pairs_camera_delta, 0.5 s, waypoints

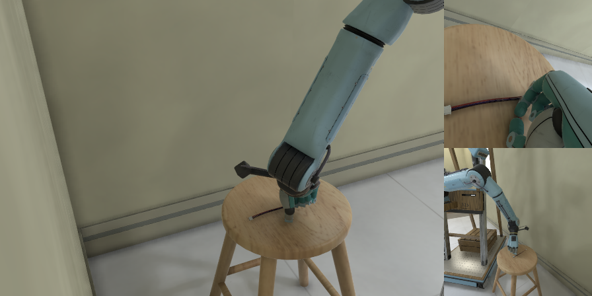R 152 151 1123, 4 86 51, 25 -51 83, 0, tips 18 36 106, 19 55 107, 7 43 66, -10 40 59, -21 40 53. Camera 1154, -4 -86 -51

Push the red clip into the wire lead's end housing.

position x=-1 y=-15 z=-9 rotation rx=-0.1 ry=+0.0 rz=-0.1 thumb thumb_x=+1 thumb_y=+4 thumb_z=-2 index index_x=+1 index_y=-3 index_z=-1 middle middle_x=+0 middle_y=+1 middle_z=-2 ring ring_x=+0 ring_y=+2 ring_z=-1 little little_x=+0 little_y=+1 little_z=-1
